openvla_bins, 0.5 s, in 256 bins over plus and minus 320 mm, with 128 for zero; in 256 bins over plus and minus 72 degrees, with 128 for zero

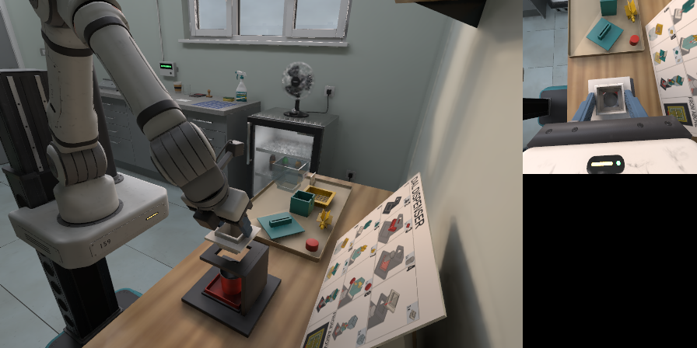R -57 105 530, 22 59 78, 89 21 -41, 54. Base. Camera 1322, 4 -91 -42

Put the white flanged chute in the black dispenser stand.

128 135 130 129 128 129 103 128 128 128
